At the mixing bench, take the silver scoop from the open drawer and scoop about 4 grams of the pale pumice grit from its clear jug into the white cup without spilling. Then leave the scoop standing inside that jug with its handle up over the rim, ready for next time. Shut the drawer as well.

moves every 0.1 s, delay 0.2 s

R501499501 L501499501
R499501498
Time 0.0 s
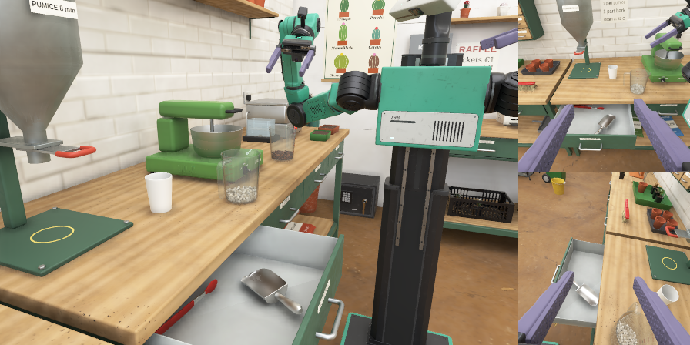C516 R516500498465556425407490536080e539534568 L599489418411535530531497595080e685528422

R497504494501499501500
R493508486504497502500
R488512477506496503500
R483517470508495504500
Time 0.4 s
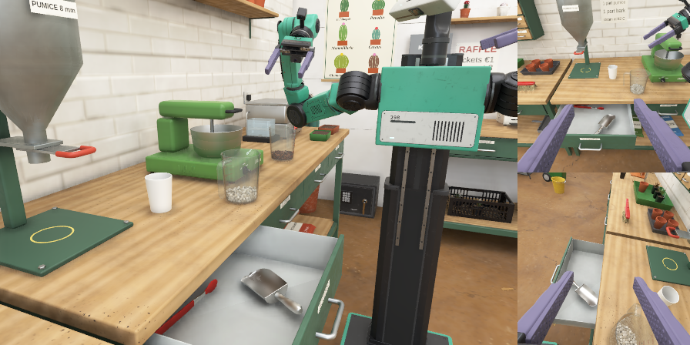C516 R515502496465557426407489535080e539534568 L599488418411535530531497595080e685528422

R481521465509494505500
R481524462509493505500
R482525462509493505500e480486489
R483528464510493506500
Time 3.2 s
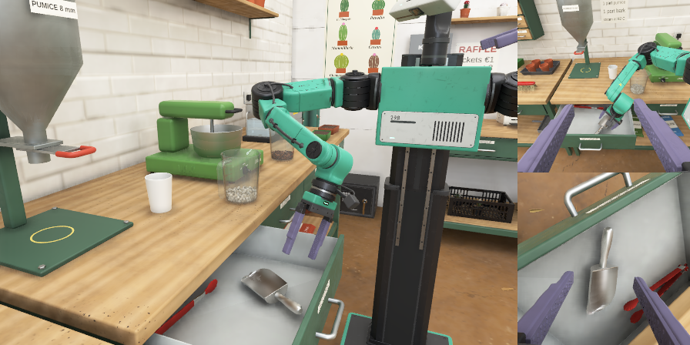C516 R522604442464590475426456449080e506520510 L599488418411535530531497595080e685528422

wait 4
R499502500500500500467
R497507498500500500460
R494515495500500500460
R492523493500500500460
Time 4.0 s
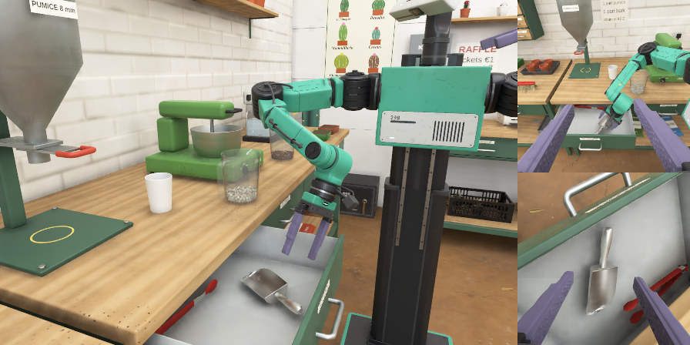C516 R521606441464590475426456449080e506520510 L599488418411535530531497595080e685528422

R490528492500500500482
R488530491
R489528492
R490525494
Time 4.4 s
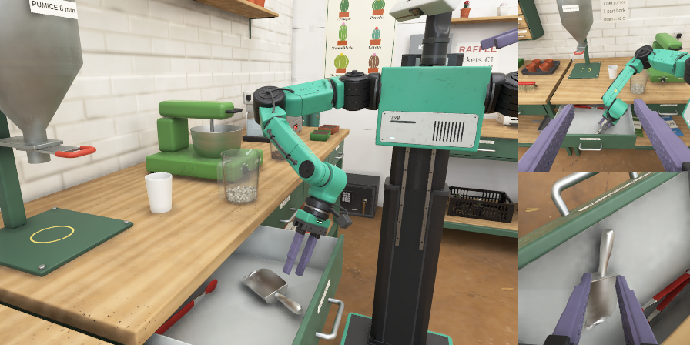C516 R517618437464590476426456449032e507524504 L599488418411535530531497595080e685528422

R492521495
R493517496
R495512497
R497508498
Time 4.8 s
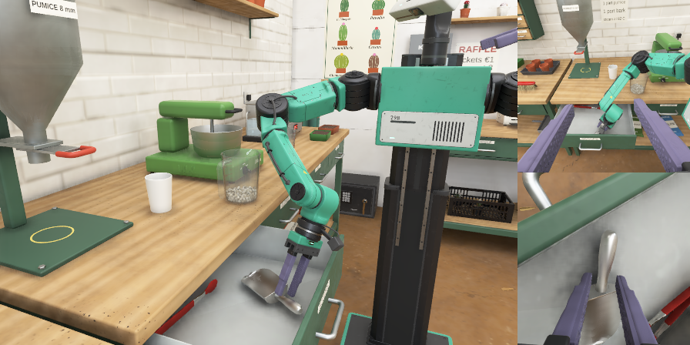C516 R513627435464590475426456449032e509528501 L599488418411535530531497595080e685528422

R498505499
R499502499
R500500500
hold
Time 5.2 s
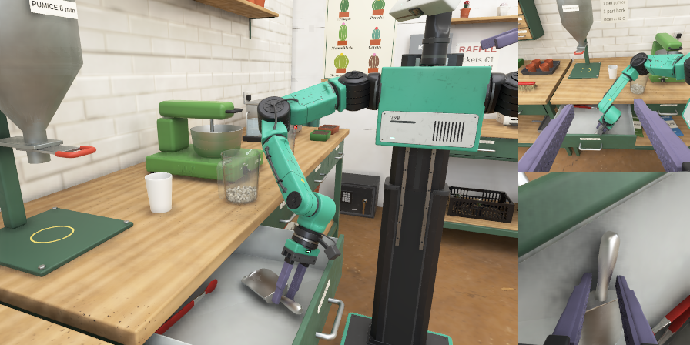C516 R511631434464590475426456449032e510530499 L599488418411535530531497595080e685528422

R500499501500500500468
hold
hold
hold
hold
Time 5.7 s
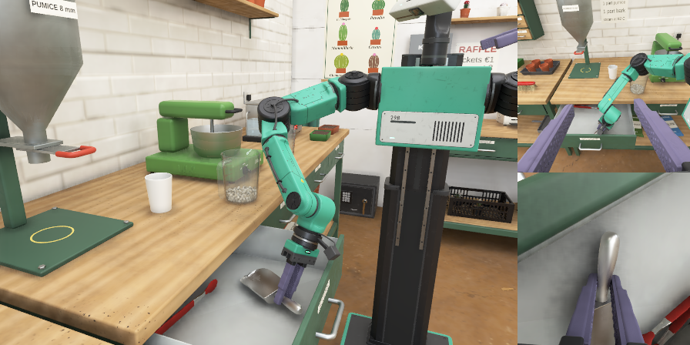C516 R511631434464590475426456449016e510530499 L599488418411535530531497595080e685528422

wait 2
R501495501
R501491501
R500483500498500499500
R501474500495500497500
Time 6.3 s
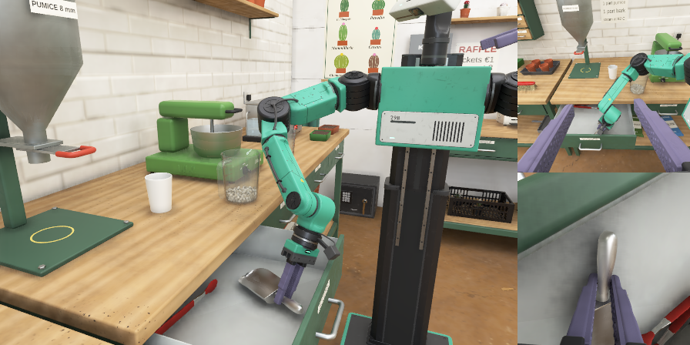C516 R511631434464590475426456449016e510530499 L599488418411535530531497595080e685528422

R502466501492500495500
R504461500490500493500
R507456497490500493500
R510454496491500493500
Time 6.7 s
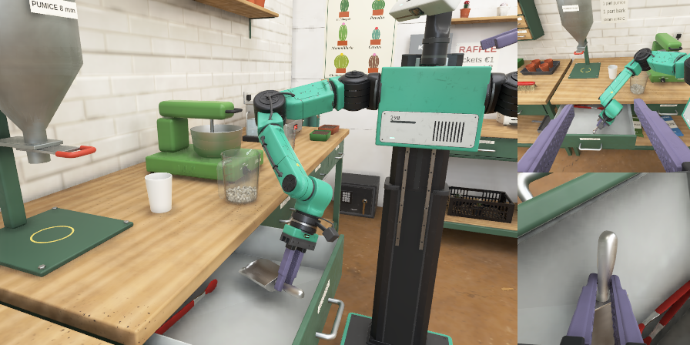C516 R512620434468589468424456452016e507525507 L599488418411535530531497595080e685528422

R512453495494500495500
R512453495497500498500
R509453497
R505453499499502500500
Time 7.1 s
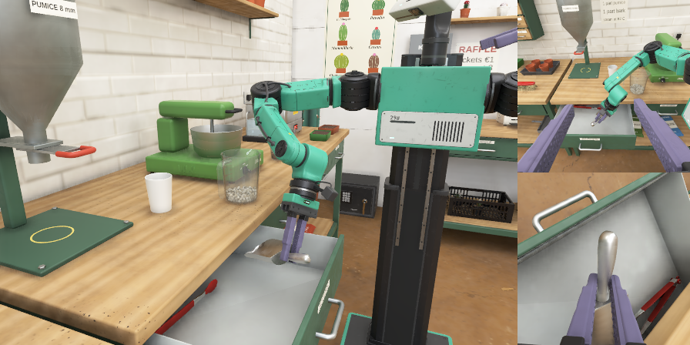C516 R516597432477587456419458459016e506518521 L599488418411535530531497595080e685528422

R500455504498505499500
R495457509497508499500
R491460513495512499500
R489463516494515499500
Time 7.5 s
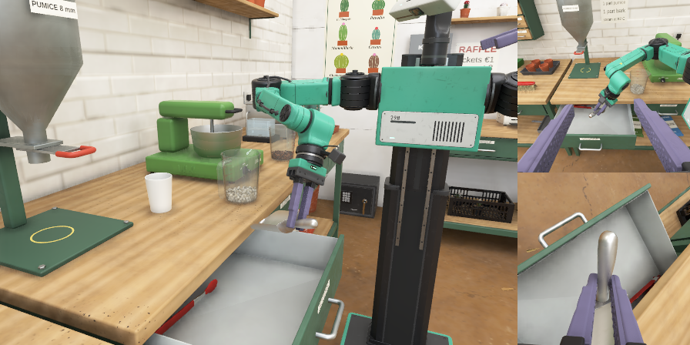C516 R518580432476586455418457462016e506515525 L599488418411535530531497595080e685528422

R488464517494516499500
R487464518494517500500
R487467519494518500500
R486469519494518500500
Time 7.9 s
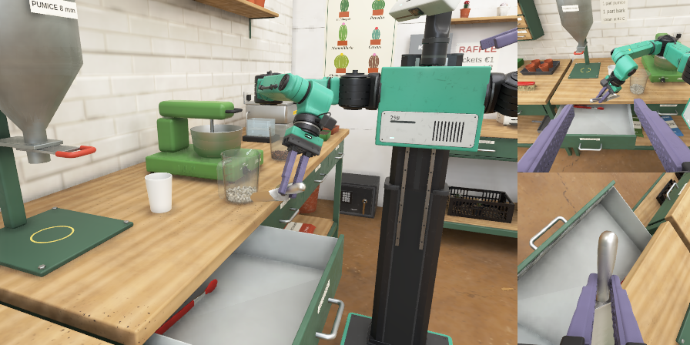C516 R512561439467582454411457487016e509513536 L599488418411535530531497595080e685528422

R485471520494517501500
R485473521493517501500e504503512
R485473522493517501500e504504510
R485474523494517501500e504503509
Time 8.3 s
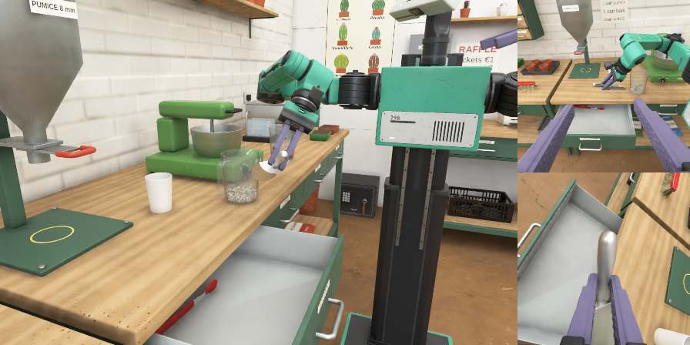C516 R507549446456578455411456511016e511512541 L599488418411535530531497595080e685528422

R484476523494518502500e503501507
R484477523494518503500e503501506 L501500501
R484479524494518503500e504503505
R484481524494517503500
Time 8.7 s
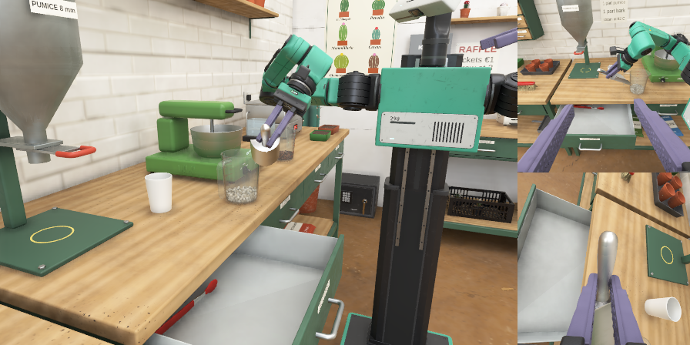C516 R500539456444573460418458538016e513514546 L599488418411535530531497595080e685528422

R484482525495517504500
R484482525495518504500
R484483525495518504500
R485485526495517504500
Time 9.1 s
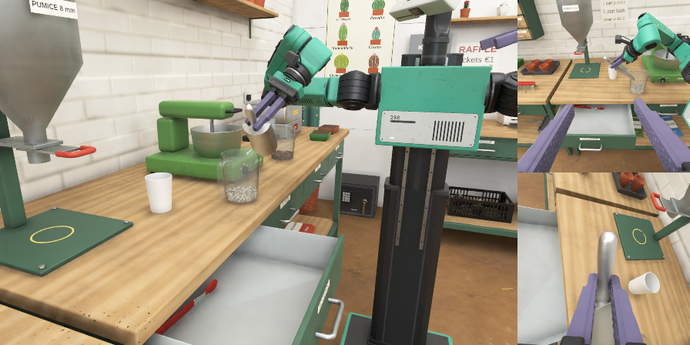C516 R493530467432567470433459561016e515515549 L599489418411535530531497595080e685528422

R485488526495517505500
R485490527496518505500
R485491527496518505500
R485491526496517506500
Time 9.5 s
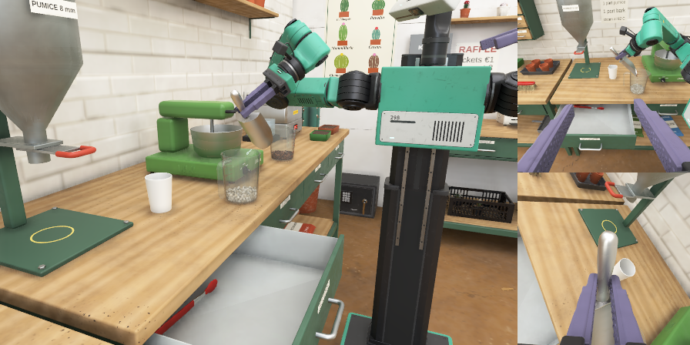C516 R486524478422560484454461580016e517516552 L599489418411535530531497595080e685528422

R485492527497517506500e504495506 Le500500500
R486494528497517505500e505490507
R486495527497517505500e507486508 Le500500500
R486496528498517506500e507485508
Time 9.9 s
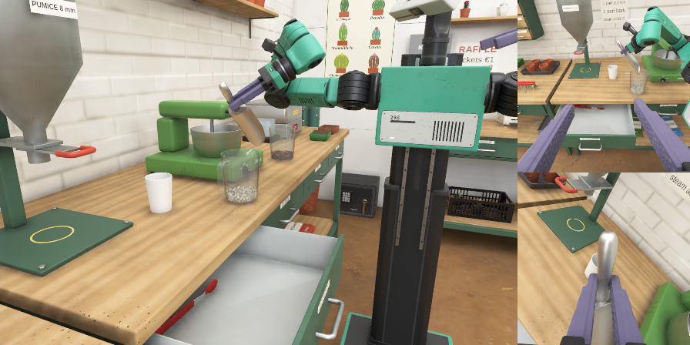C516 R478520491415552505483464592016e519514555 L599489418411535530531497595080e685528422

R486497528498517507500e507483506
R487498527498516506500e507482505
R489498525499515506500e505484503
R491497521499513505500e503487501
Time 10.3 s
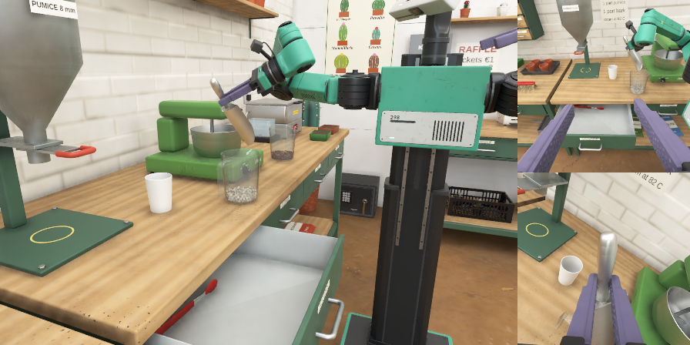C516 R472519503414545525510467594016e523506559 L599489418411535530531497595080e685528422

R494498515499509503500e502491500
R497498510499505502500e502494500
R499499505
hold
